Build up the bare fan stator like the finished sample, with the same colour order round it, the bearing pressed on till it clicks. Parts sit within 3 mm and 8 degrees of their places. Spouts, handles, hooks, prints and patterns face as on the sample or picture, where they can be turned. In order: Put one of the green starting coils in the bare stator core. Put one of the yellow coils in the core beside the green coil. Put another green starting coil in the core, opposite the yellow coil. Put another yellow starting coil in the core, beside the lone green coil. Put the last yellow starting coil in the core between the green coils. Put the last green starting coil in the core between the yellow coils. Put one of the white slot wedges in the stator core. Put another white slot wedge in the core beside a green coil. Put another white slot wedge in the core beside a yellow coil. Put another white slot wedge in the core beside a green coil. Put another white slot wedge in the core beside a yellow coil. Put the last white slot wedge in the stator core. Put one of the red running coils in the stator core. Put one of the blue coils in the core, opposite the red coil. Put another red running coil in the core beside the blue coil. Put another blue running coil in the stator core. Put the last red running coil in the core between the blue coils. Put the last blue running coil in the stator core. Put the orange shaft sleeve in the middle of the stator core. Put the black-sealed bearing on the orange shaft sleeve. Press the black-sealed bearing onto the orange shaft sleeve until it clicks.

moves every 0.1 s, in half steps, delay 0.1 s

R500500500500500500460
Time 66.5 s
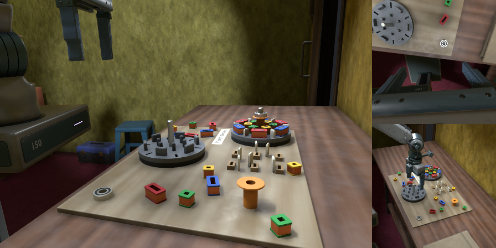C515 R462501365500600499490499400110e397401407

R504504499500502500460
R510512496501504501460
R523526487501508501460
R538542479500514500465
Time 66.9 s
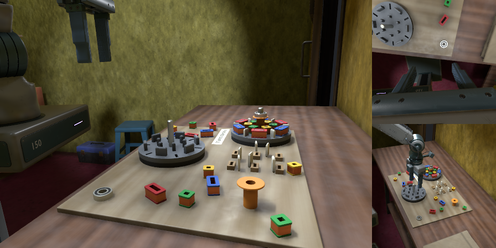C515 R464504364500600500488500401041e400402405

R554560470500518500500
R566574465500520500500
R573582461500520500500
R573584461499520499500
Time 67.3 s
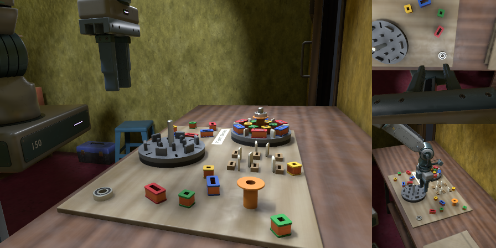C515 R476518357499600500474500403035e417408396

R571584460499520499500
R573584458499520499500
R571582460500520500500
R564582466500520500500
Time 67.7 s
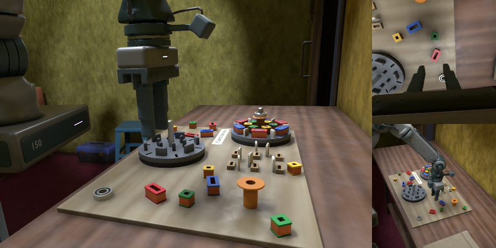C515 R491535349499600500461500408035e436419386

R551576473499518499500
R536566481499514499500
R522546488499508499500
R510530493
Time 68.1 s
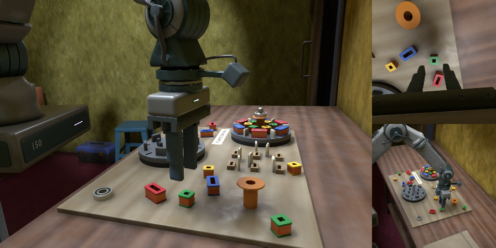C515 R499549345499600500452500412035e447430381

R501514499
R499506499
hold
hold
R500500500500502500500
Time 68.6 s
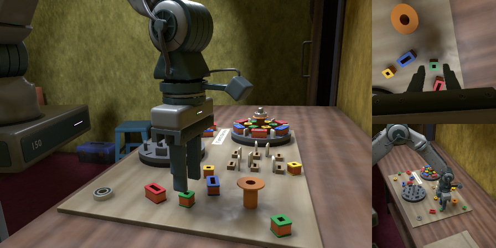C515 R500551344500600500452500412035e448431380

R500508500500506500500
R503518500500508500500
R503526500500506500500
R501530499
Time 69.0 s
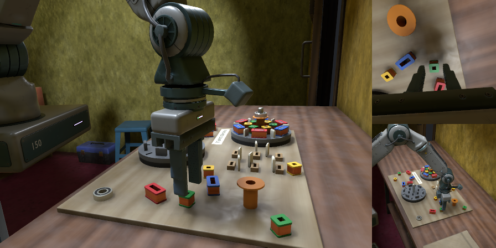C515 R500554344500600500448500414035e450433380

R500526500
R500518500
hold
R500502500
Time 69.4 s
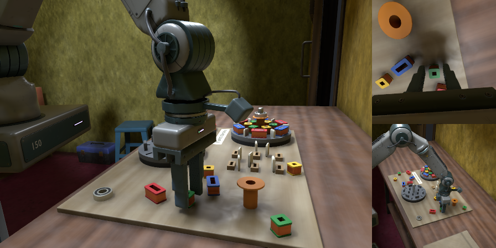C515 R500558344500600500448500415035e451435379

R500500500
R500500500500500500465
hold
hold
hold
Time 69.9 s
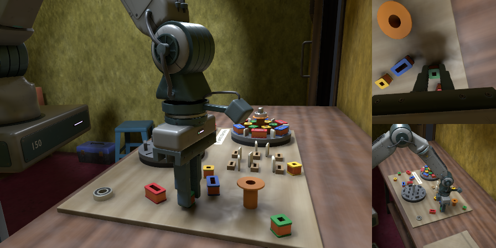C515 R500558344500600500448500415020e451435379

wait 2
R500490500
R500476503
R499454514500498500500
R500440530500496500500
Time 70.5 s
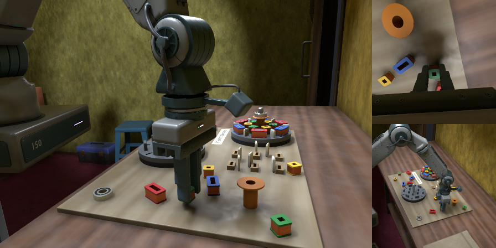C515 R500553345500600500448500414020e449432380

R499434552500492500500
R499442571500490500500
R498462588500488500500
R498480596501490501500
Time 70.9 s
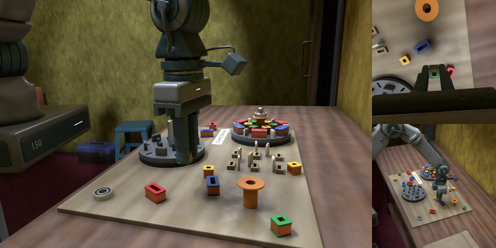C515 R500542358500600500454500411020e444423389

R498494602501490501500
R498500602500490500500
R498504602500488500500
R498508599500488500500
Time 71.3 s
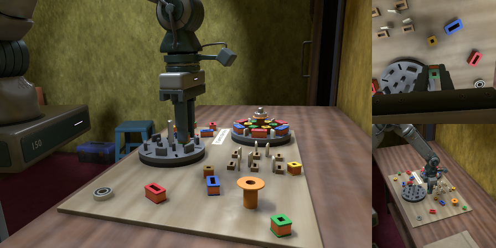C515 R500542379500600500461500408020e442420399

R497514592501488501500
R496516582500490500500
R498516561500492500500
R499514541500494500500
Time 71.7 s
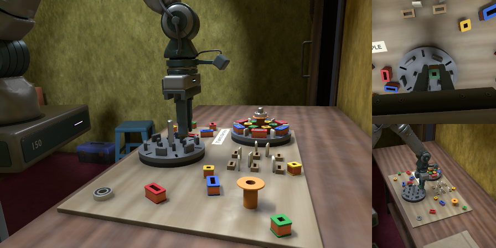C515 R499545396500600499468499405020e443419407

R500510521
R500506508
hold
hold
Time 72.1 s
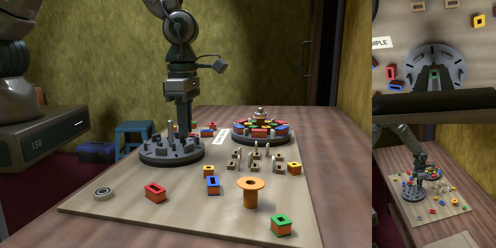C515 R499546399500600500469500405020e444420408

hold
R500504500
R503508500
R503512500
R501514501
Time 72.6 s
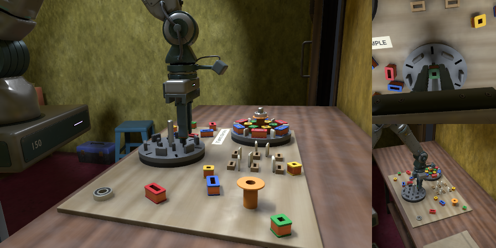C515 R500547399500600500469500405020e445421408

R500512500
R500510500
R500506500
R500504500
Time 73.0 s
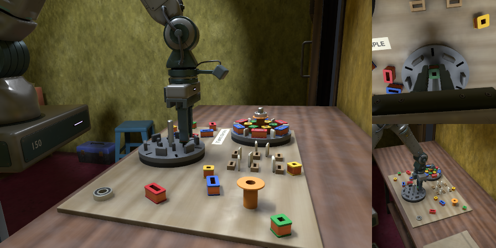C515 R500549399500600500469500405020e446422407

hold
hold
R500504500
R500508500
R500514500
